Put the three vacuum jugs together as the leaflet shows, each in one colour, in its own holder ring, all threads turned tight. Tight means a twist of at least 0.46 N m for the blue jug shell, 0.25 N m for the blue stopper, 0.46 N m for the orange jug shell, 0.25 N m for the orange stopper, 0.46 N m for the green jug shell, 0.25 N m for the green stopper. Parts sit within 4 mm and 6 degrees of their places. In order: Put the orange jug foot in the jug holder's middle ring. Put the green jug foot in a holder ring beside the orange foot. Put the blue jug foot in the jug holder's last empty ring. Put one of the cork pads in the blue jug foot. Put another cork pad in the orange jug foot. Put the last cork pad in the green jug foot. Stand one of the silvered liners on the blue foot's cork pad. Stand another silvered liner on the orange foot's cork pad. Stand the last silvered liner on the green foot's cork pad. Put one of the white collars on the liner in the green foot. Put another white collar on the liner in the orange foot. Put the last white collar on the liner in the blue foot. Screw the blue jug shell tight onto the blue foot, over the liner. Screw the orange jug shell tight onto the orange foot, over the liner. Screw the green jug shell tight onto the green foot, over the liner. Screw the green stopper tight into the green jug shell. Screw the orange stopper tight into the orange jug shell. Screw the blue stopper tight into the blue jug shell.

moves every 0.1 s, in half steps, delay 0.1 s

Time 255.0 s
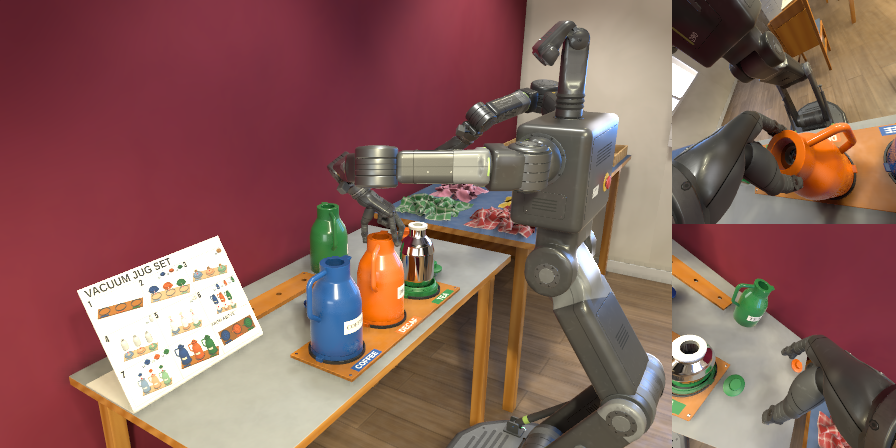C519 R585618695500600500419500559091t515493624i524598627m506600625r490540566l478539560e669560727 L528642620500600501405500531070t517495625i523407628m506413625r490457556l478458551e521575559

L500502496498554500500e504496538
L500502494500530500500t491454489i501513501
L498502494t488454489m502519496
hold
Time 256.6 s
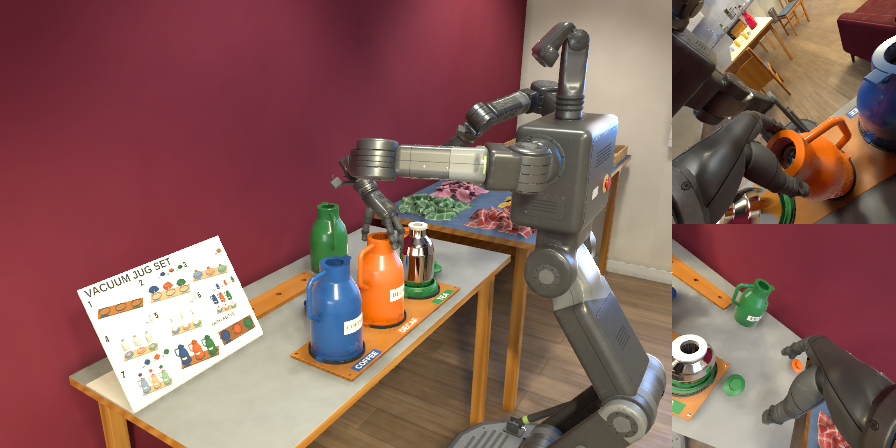C519 R585618695500600500419500559091t515493624i524598627m506600625r490540566l478539560e670560727 L528642620500600500426500567092t520508624i522401626m505401626r490459559l478459552e522574567

Li501496499r500500502
Lr500500502l501501504
Lt499499500r500500502l500500502
Lr500500502l500500501
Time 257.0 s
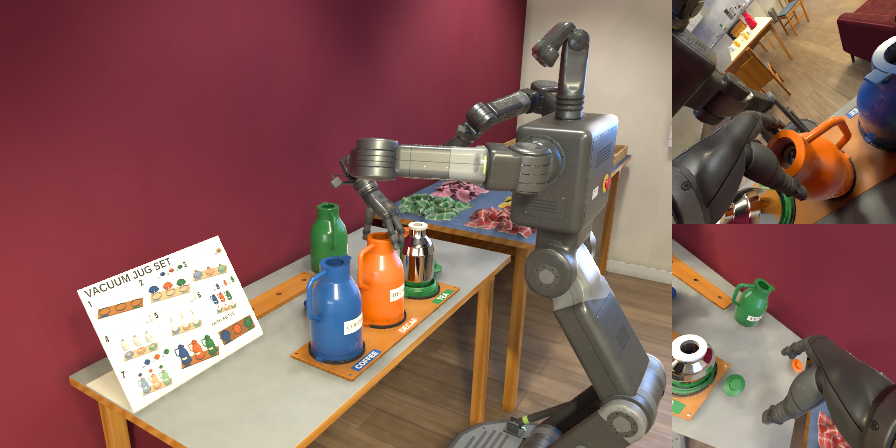C519 R585618695500600500419500559091t515493624i524598627m506600625r490540566l478539560e670560727 L528642620500600500426500567095t516508625i523395625m506400625r490459563l479461558e522574567

Li500501500r500500502
L502492498i500502501
L502476498i500503501r500500501
L498454498500496500500i500503501
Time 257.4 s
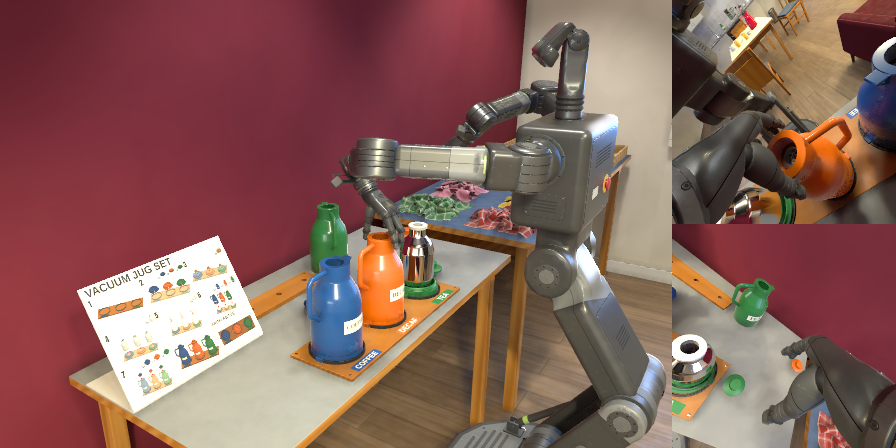C519 R585618695500600500419500559091t515493624i524598627m506600625r490540566l478539560e670560727 L528641620500600500426500567094t515507625i523396625m506400625r490459565l479461559e522573567

L492428500500486500500i500504501
L472422502500472500500i500502500e503464488
L433446508500454500500
L402482504500436500500
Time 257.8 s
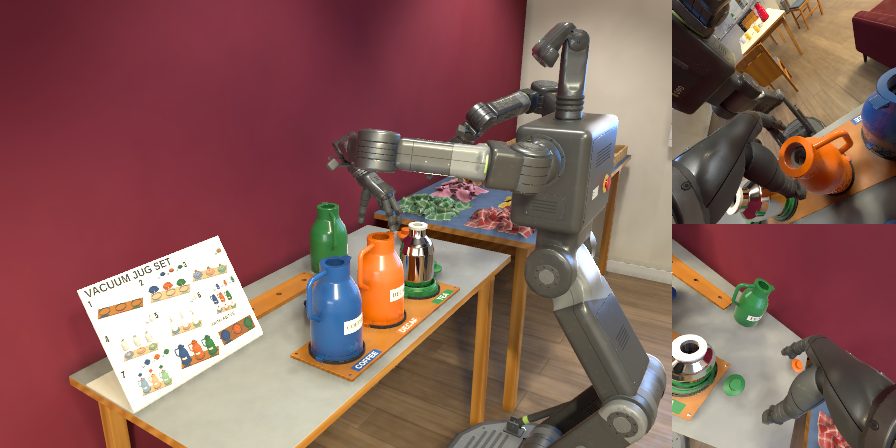C519 R585618695500600500419500559091t515493624i524598627m506600625r490540566l478539560e670560727 L524628620500600500417500556092t515506625i523400626m506400625r490459566l479461559e522568565

L389518487500424500500
L394538465500418500500e494530474
L405544446500414502500e493524451
L418542435500414502500
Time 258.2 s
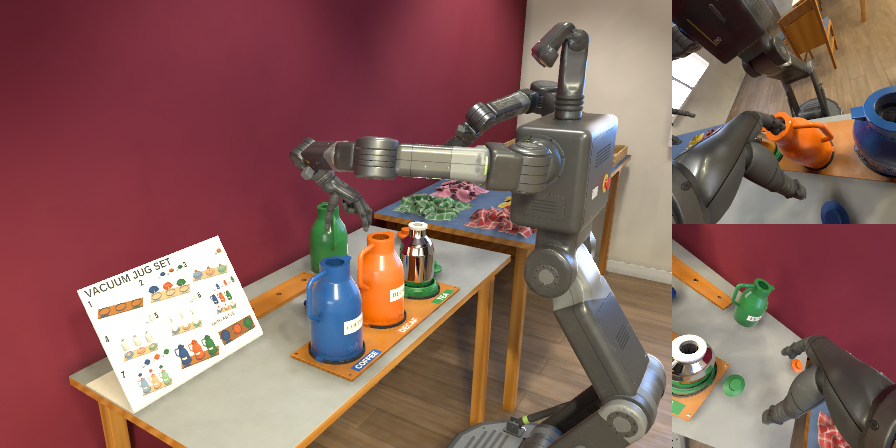C519 R584618696500600499419500559091t515493624i524598627m506600625r490540566l478539560e670561727 L502632617501600500400501504092t515506625i523399625m506400625r490459566l479461559e522572563

L428542429500414502500
L434540428500412502500
L438538426500414502500e509514414
L443538424502414502500
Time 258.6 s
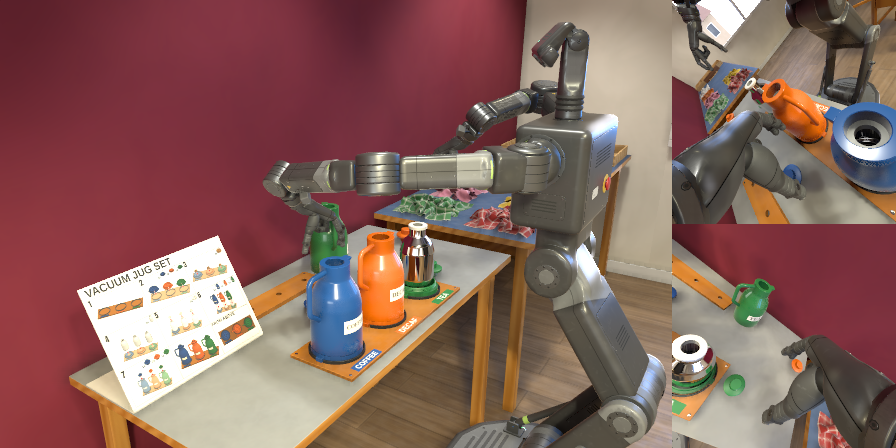C519 R585618695500600500419500559091t515493624i524598627m506600625r490540566l478539560e670560727 L487641603500600500416500445092t515506625i523399625m506400625r490459566l479461559e522577548

L443538420502414502500
L445540418500416500500
L445540414500414500500
L443542410500414502500e529508428
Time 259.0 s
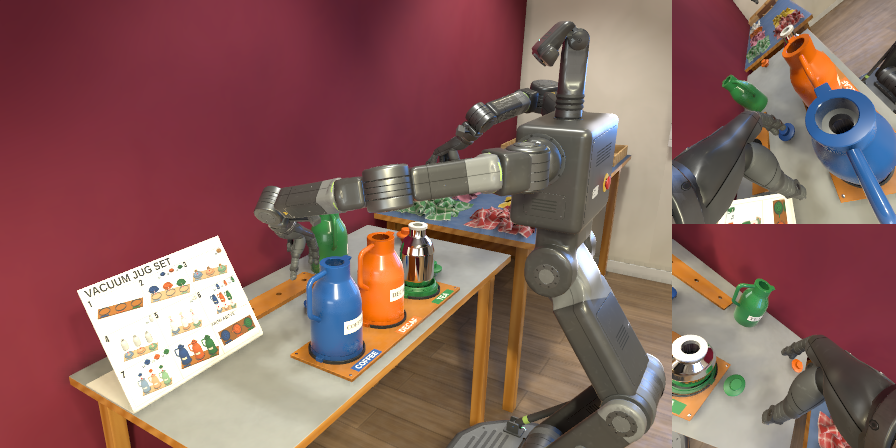C519 R585618695500600500419500559091t515493624i524598627m506600625r490540566l478539560e670560727 L475649586501600500463500407092t515506625i523399625m506400625r490459566l479461559e526580531

L442542406500418502500e526506441
L442542406500426502500e519510459
L447538415500438502500
L454534427500452502500
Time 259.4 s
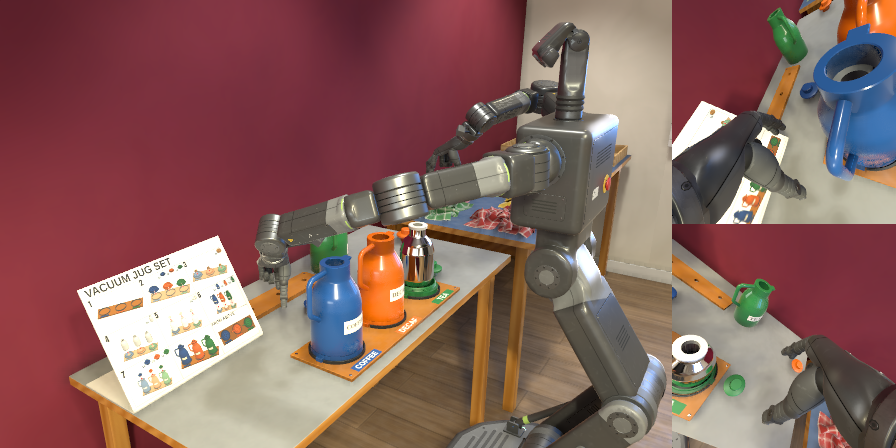C519 R585618695500600500419500559091t515493624i524598627m506600625r490540566l478539560e670561727 L463658566501600500519500402092t515506625i523399625m506400625r490459566l479461559e531582519

L467524448500468502500
L480514467498482502500
L493504486
hold
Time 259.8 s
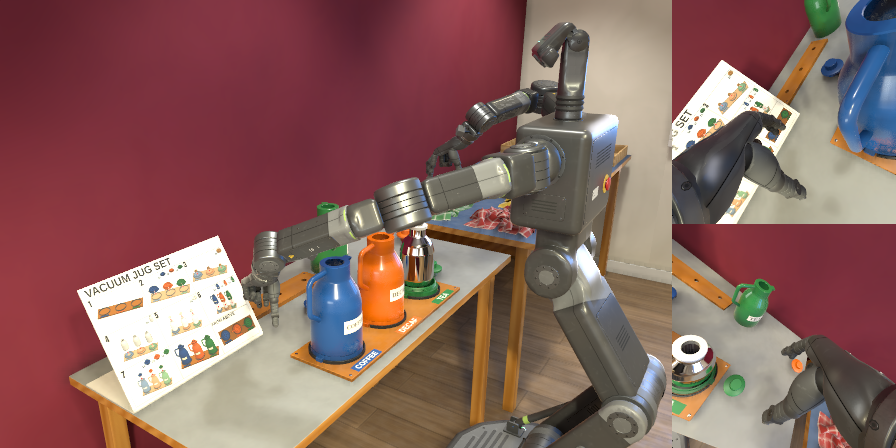C519 R585618695500600500419500559091t515493624i524598627m506600625r490540566l478539560e670561727 L456663556500600500539500408092t515506625i523399625m506400625r490459566l479461559e532585517

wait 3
L502496502
hold
hold
L504496502
hold
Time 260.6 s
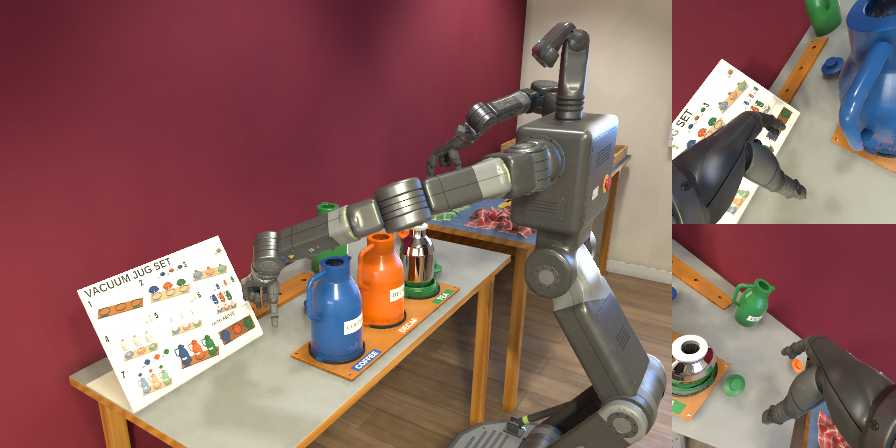C519 R585618695500600500419500559091t515493624i524598627m506600625r490540566l478539560e670561727 L456663556500600500539500408092t515506625i523399625m506400625r490459566l479461559e532585517

hold
hold
B507497501
B519490502
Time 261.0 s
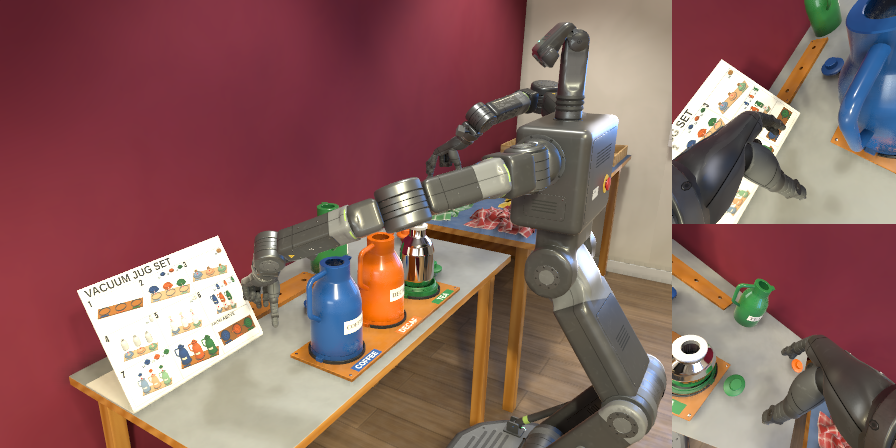C519 R585618695500600500419500559091t515493624i524598627m506600625r490540566l478539560e670561727 L456663557500600500539500408092t515506625i523399625m506400625r490459566l479461559e532585517

B532484503
B540480504
B540480504
B532484503
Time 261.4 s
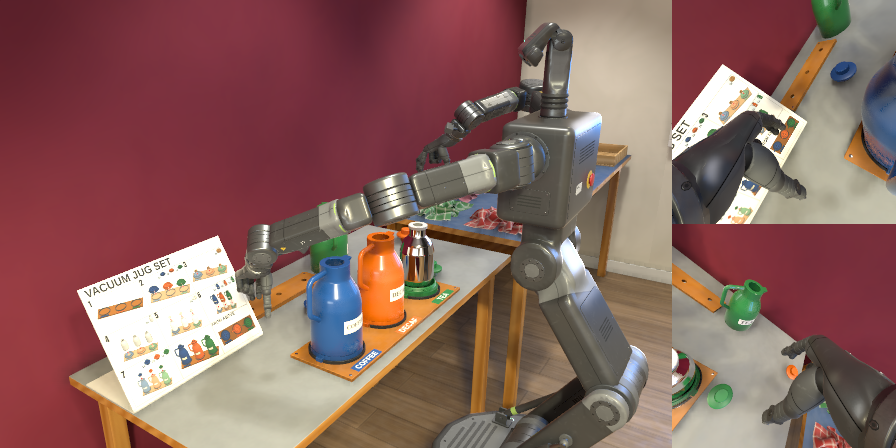C519 R576618709500600500419500558091t515493624i524598627m506600625r490540566l478539560e663561739 L449663570500600500540500408092t515506625i523399625m506400625r490459566l479461559e526585529

L505496490502498500500 B517491502
hold
hold
hold
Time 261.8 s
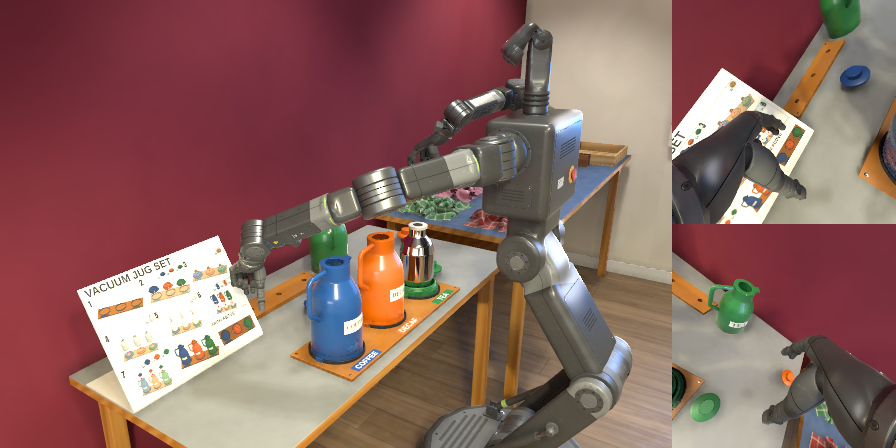C519 R573618716500600499418500558091t515493624i524598627m506600625r490540566l478539560e657560749 L446663575500600500541500409092t515506625i523399625m506400625r490459566l479461559e523585536

hold
hold
hold
hold
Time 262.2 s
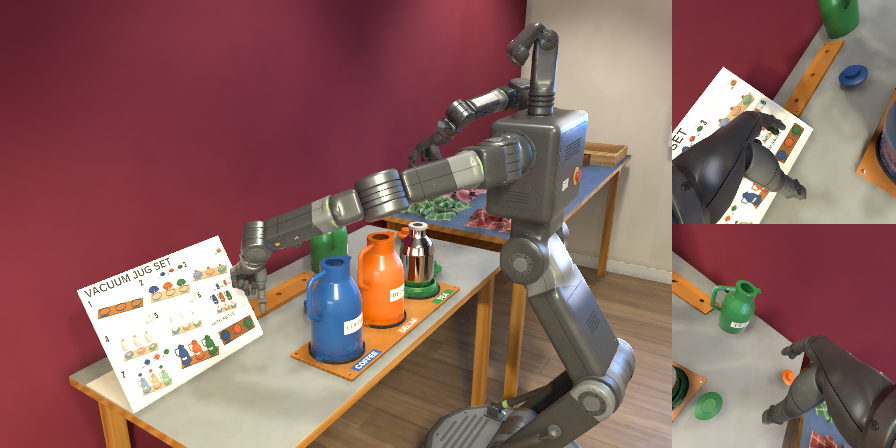C519 R572618715500600500418500558091t515493624i524598627m506600625r490540566l478539560e657561748 L446663575500600500541500409092t515506625i523399625m506400625r490459566l479461559e523585536

hold
R502498496
R486502499500498500500
R466506502500496500500
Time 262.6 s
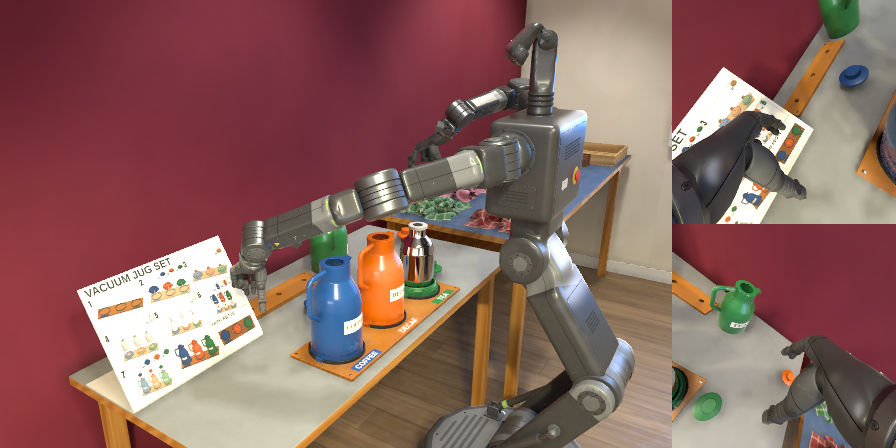C519 R572618715500600500418500558091t515493624i524598627m506600625r490540566l478539560e657561748 L446663574500600500541500409092t515506625i523399625m506400625r490459566l479461559e523585536

R436512504500490500500
R410516504500484500500
R392522501500478500500e413504487
R382522501500474502500e411510482
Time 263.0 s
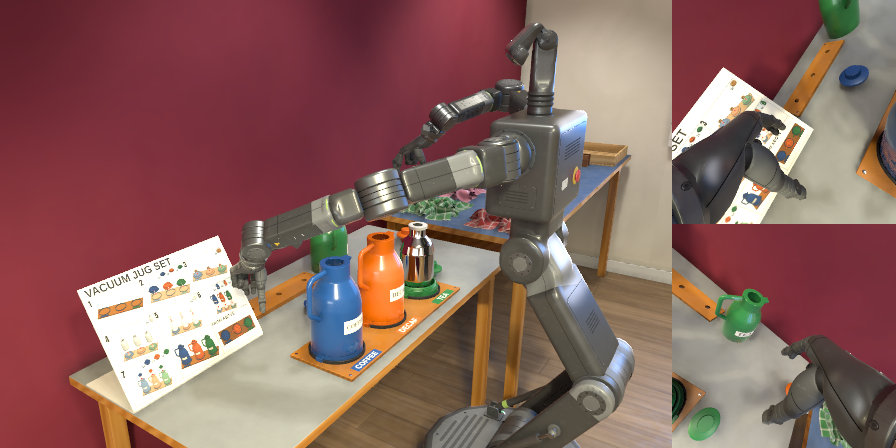C519 R557621715501600500414501550091t515493624i524598627m506600625r490540566l478539560e646561747 L446663575500600500541500409092t515506625i523399625m506400625r490459566l479461559e523585536

R378524500500470502500e411516478
R376524502500468502500e410520472
R376522502502466504500e408526466
R376522502502468504500e410532460
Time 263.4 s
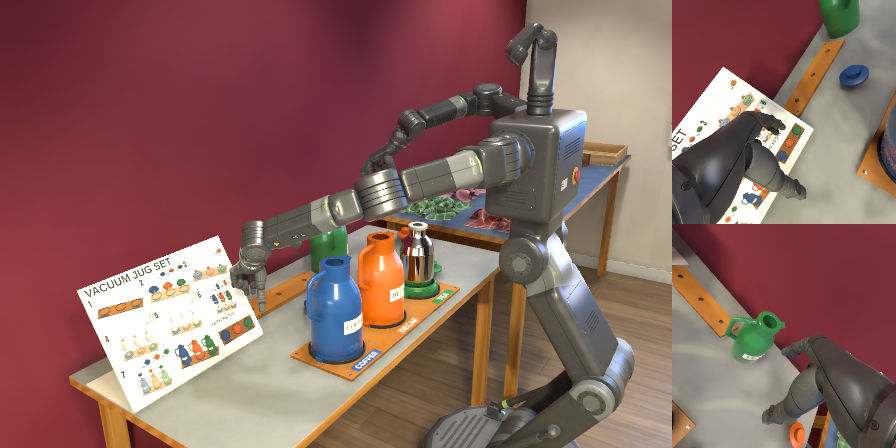C519 R531627715502600500405502531091t515493624i524598627m506600625r490540566l478539560e627564743 L446663575500600500541500409092t515506625i523399625m506400625r490459566l479461559e523585536

R374524500500468504500e405538450
R376522500500470504500e400542440
R386520501502476504500
R398516502502482502500
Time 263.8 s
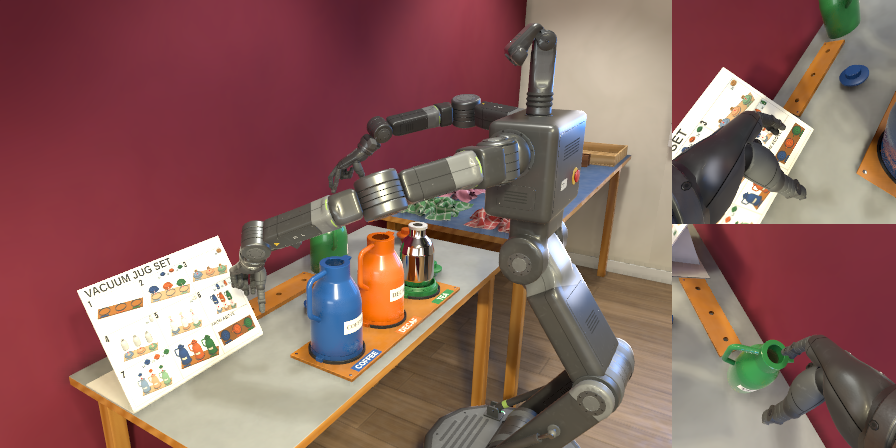C519 R505632715501600500400501509091t515493624i524598627m506600625r490540566l478539560e608571732 L446663575500600500541500409092t515506625i523399625m506400625r490459566l479461559e523585536

R424512501500488502500
R452508501500492504500
R478502503
hold
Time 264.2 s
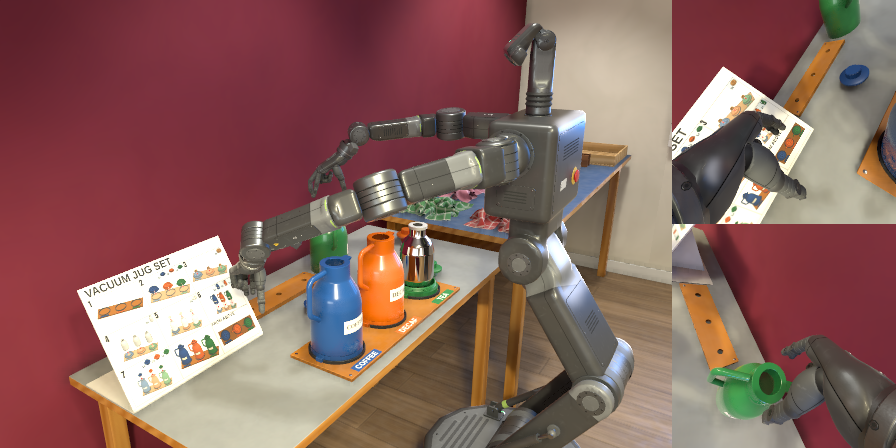C519 R490635715500600500400500501091t515493624i524598627m506600625r490540566l478539560e593579718 L446663575500600500541500409092t515506625i523399625m506400625r490459566l479461559e523585536

hold
hold
hold
hold
hold
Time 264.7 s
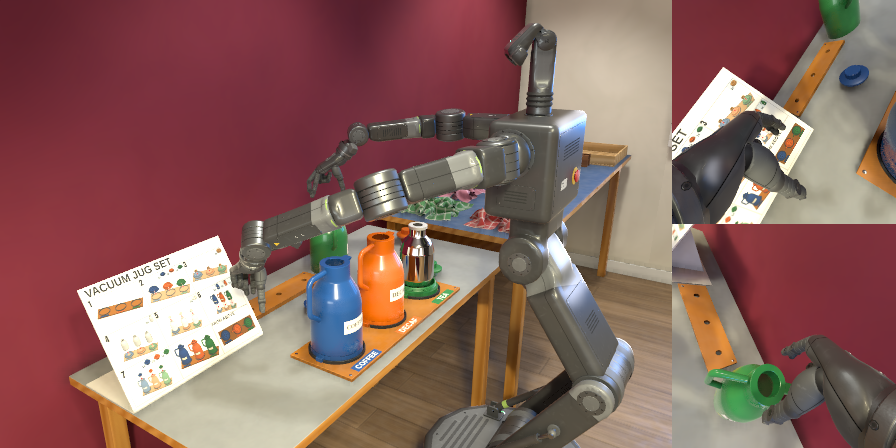C519 R490635715499600500400499501091t515493624i524598627m506600625r490540566l478539560e593580717 L446663575500600500541500409092t515506625i523399625m506400625r490459566l479461559e523585536

L504496502
R506496500
hold
hold
hold
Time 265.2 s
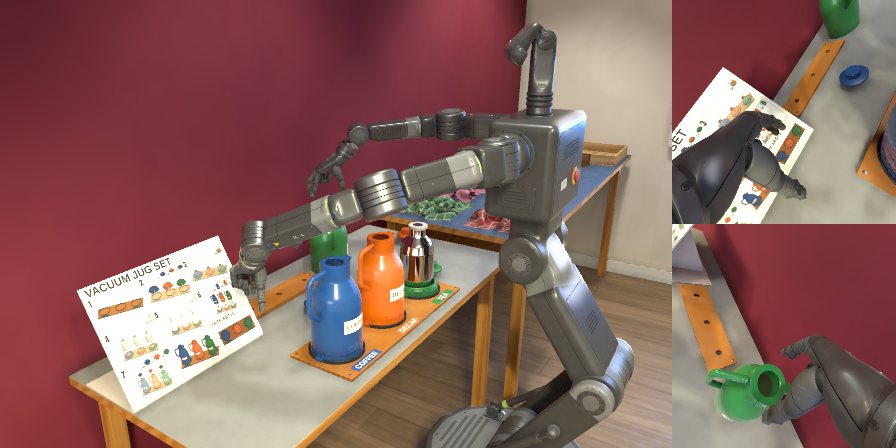C519 R490635715499600500400499501091t515493624i524598627m506600625r490540566l478539560e593580717 L446663575500600500541500409092t515506625i523399625m506400625r490459566l479461559e523585536

R504510500
R504524502
R504536504500500498500
R504540504
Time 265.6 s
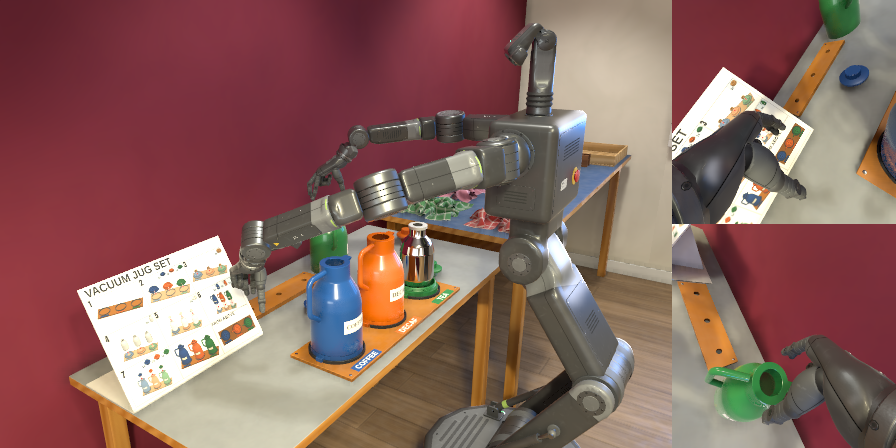C519 R490638716500600500400500501091t515493624i524598627m506600625r490540566l478539560e593581717 L446663575500600500541500409092t515506625i523399625m506400625r490459566l479461559e523585536

R504542502
R504538502
R504530500
R504520500
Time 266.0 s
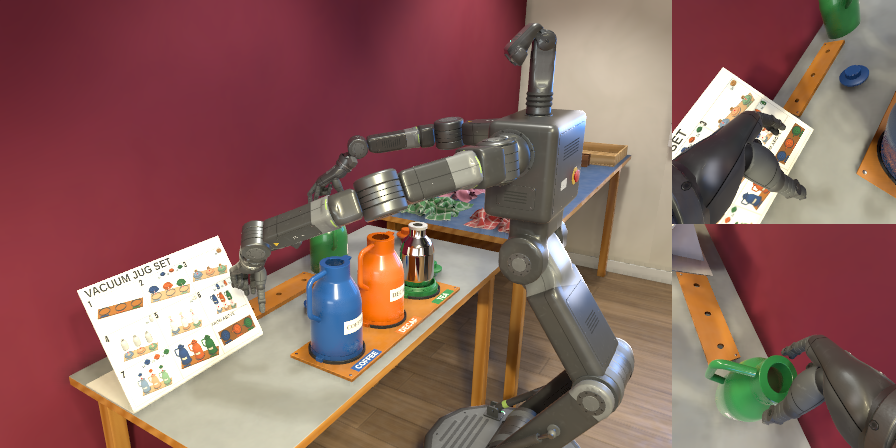C519 R490647716501600500400501501091t515493624i524598627m506600625r490540566l478539560e592586715 L446663575500600500541500409092t515506625i523399625m506400625r490459566l479461559e523585536

R504510500
Ri500506498
Ri500507497
R504498500i500504498
Ri500502499
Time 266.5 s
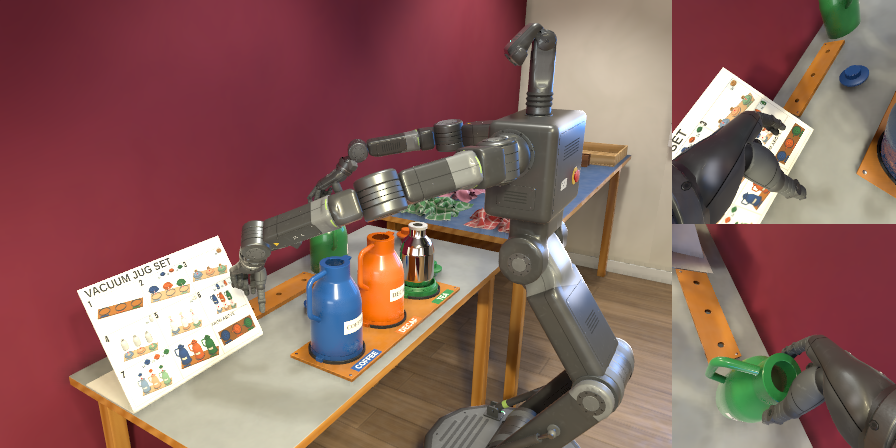C519 R490649716500600500400500501092t515493624i524600626m506600625r490540566l478539560e592588715 L446663575500600500541500409092t515506625i523399625m506400625r490459566l479461559e523585536

hold
Ri501505498
Rt500506500i500506498m500495500
hold
Rt500506500m500495500
Rt500506500m500495500
Rt500506500m500495500
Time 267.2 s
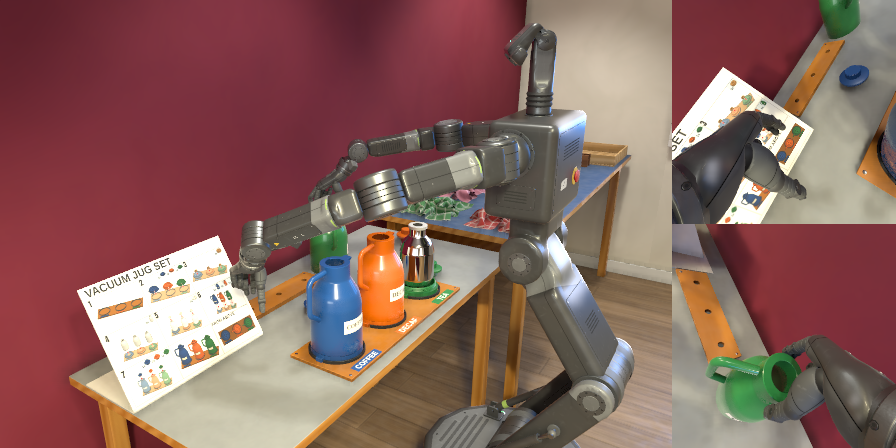C519 R490649716500600500400500501084t515499624i523601626m506596625r490540566l478539560e592588715 L446663575500600500541500409092t515506625i523399625m506400625r490459566l479461559e523585536

Rt500506500m500495500
Rt500506500m500495500
Rt500506500m499500500
Rt501509501i500499501m500496500r500500499
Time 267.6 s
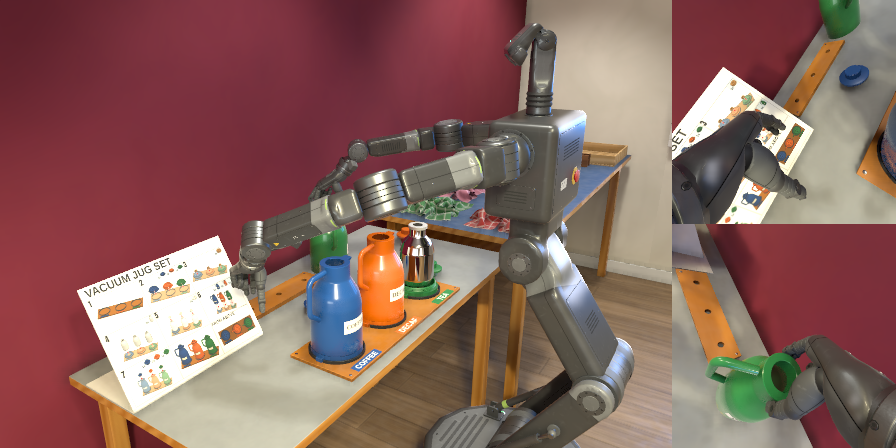C519 R490649716500600500400500501076t515505624i523601626m506591625r490540566l478539560e592588715 L446663575500600500541500409092t515506625i523399625m506400625r490459566l479461559e523585536

Rt502526498i500490503m500487499r500500497l501500498
Rt503541492i499481503m500478496
Rt502543489i499480502m500475495r500500497l501500497
Rt502543488m499472494r500500497
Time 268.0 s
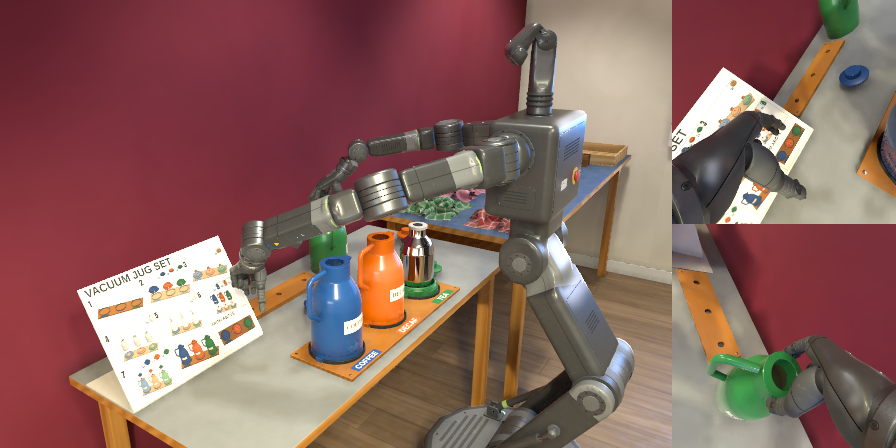C519 R490649716500600500400500501069t516510625i523595627m506592625r490540564l479539558e592588715 L446663575500600500541500409092t515506625i523399625m506400625r490459566l479461559e523585536

Rt502543488r500500497l501500497
Rt502544488r500500497
Rr500500497l500500498
Rl500500498
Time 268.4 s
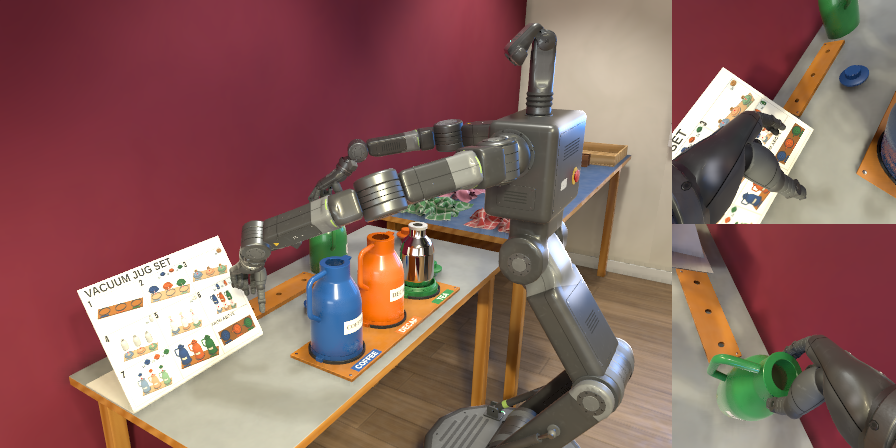C519 R490649716501600500400501501068t515510625i523593627m506591625r491540560l480539555e591588715 L446663575500600500541500409092t515506625i523399625m506400625r490459566l479461559e523585536

R504496500
R504484500r499501498l500501498
R502468500
R502444500e498466504
R502422500e498452504
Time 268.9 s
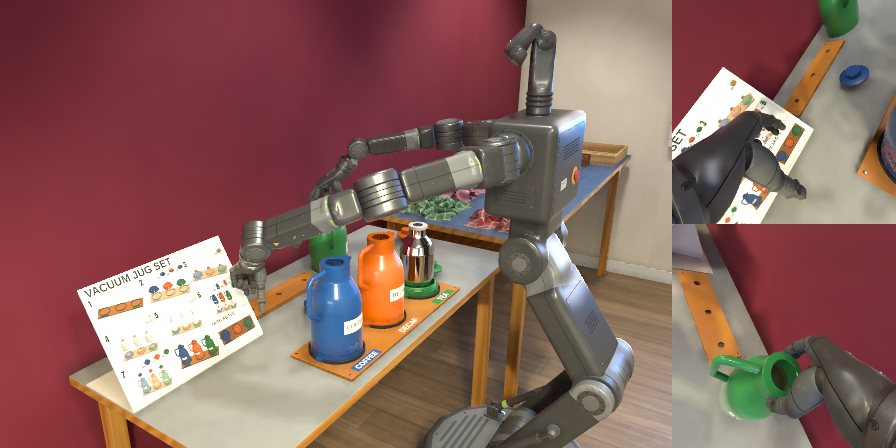C519 R490647716501600500400501501068t515510625i523593627m505591625r490540557l479540552e592587715 L446663575500600500541500409092t515506625i523399625m506400625r490459566l479461559e523585536

R504402500t502544488r500502499l500501499
R504390500
R504382498
R506382498
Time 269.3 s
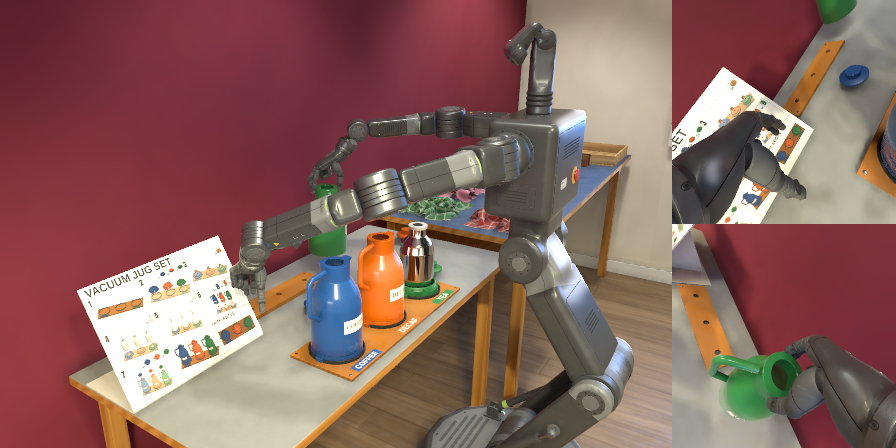C519 R490629716500600500400500501068t515510625i523593627m506591625r490542556l478541551e593576717 L446663575500600500541500409092t515506625i523399625m506400625r490459566l479461559e523585536

R510382495
R519382489e506436494
R531388478e518436505
R546394469e531438516
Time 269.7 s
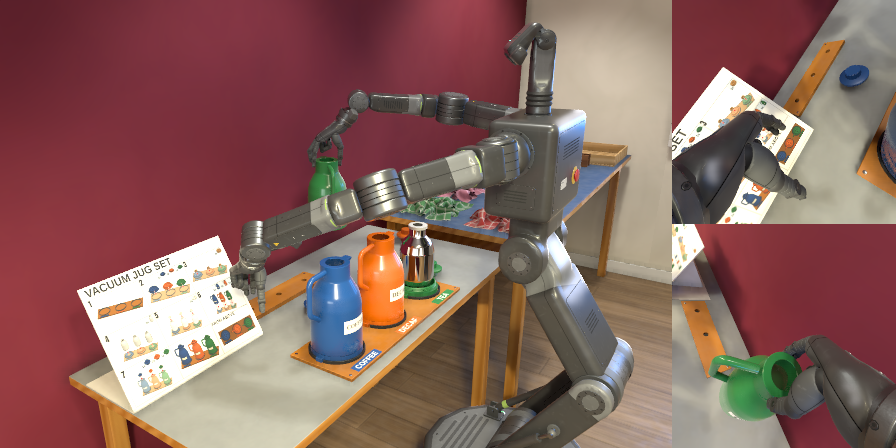C519 R491605715500600500400500501068t515510625i523593627m505591625r490542556l478541551e594565717 L446663575500600500541500409092t515506625i523399625m506400625r490459566l479461559e523585536

R563410456500496500500e544446529
R575428447500488500500e552452535
R584450439498474500500e554470539
R588466435498462498500e550486537
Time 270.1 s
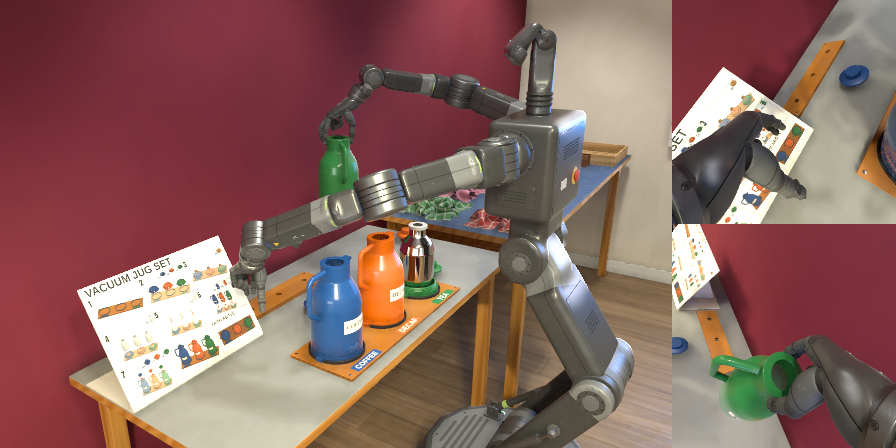C519 R503587706500600501400500498068t515510625i523593627m505591625r490542556l478541551e603553723 L446663575500600500541500409092t515506625i523399625m506400625r490459566l479461559e523585536

R594482432498450498500e546504539
R594490432498442498500e542516537
R594496432498438500500t501544488i500486501m501473495r500501499e534522532
R595498430498434500500e523522523
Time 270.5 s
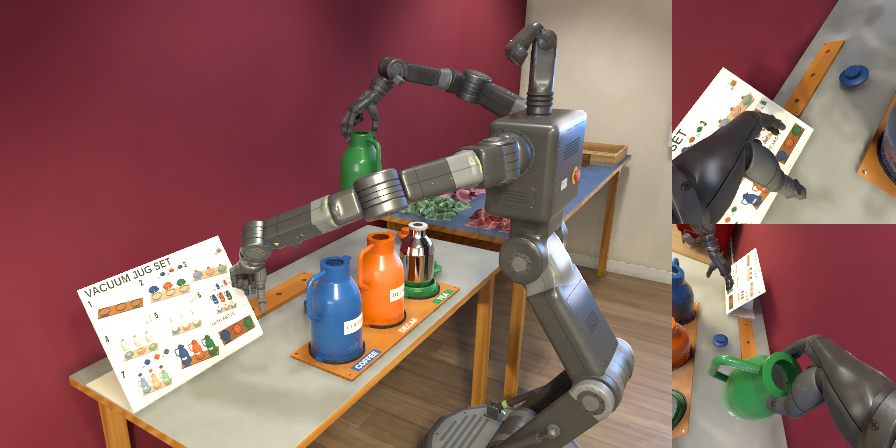C519 R521583693500600501406500466068t515510625i523593627m505591625r490542556l478541551e614552732 L446663575500600500541500409092t515506625i523399625m506400625r490459566l479461559e523585536

R595498428498434498500e515522517
R595500428498434498500e509522513
R592502432498440500500e507520510
R590506434498446500500e503520508
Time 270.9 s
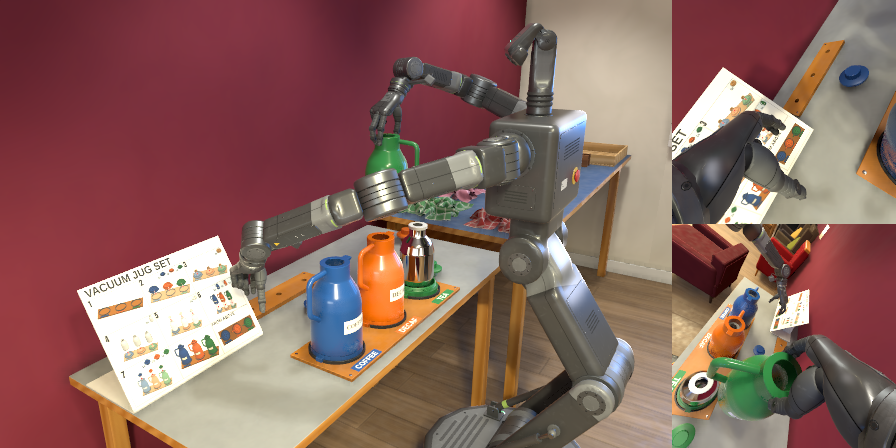C519 R540583678500600501431501428067t513510625i524593627m507592625r490543556l478541551e619556736 L446663575500600500541500409092t515506625i523399625m506400625r490459566l479461559e523585536

R582510441498456498500e498518504
R567514452498466498500t505544488m499472495e498518504
R544518467498478498500e500514504
R527518480498486498500
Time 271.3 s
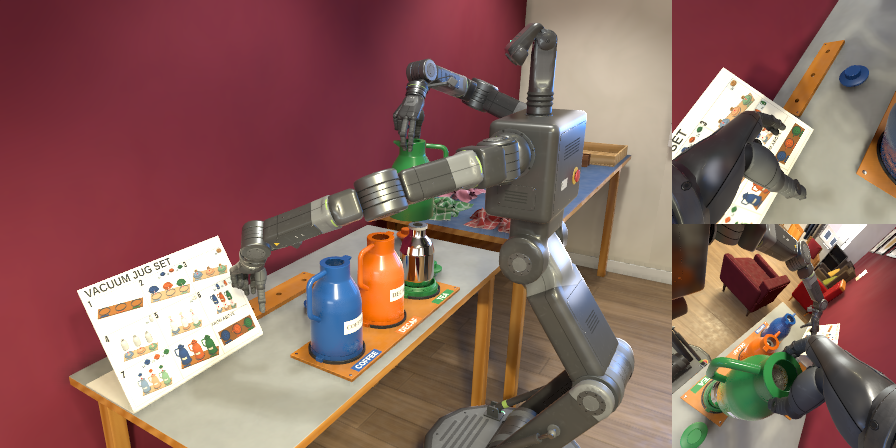C519 R556585666500600501457501410067t513510625i524593627m507592625r490543556l478541551e620560738 L446663575500600500541500409092t515506625i523399625m506400625r490459566l479461559e523585536

R515512491
R508504497498498500500
R504498500
hold
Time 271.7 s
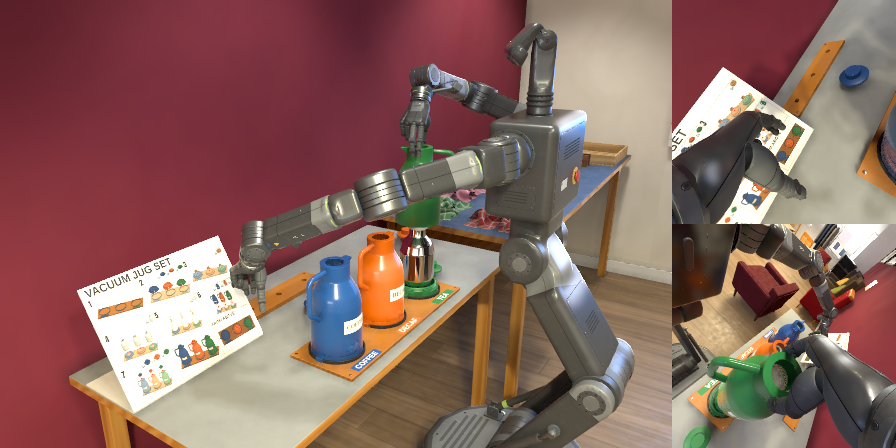C519 R560588663501600500463501407067t514510625i524593627m507592625r490543556l478541551e620561738 L446663575500600500541500409092t515506625i523399625m506400625r490459566l479461559e523585536

hold
hold
hold
Rt505544488i498487501
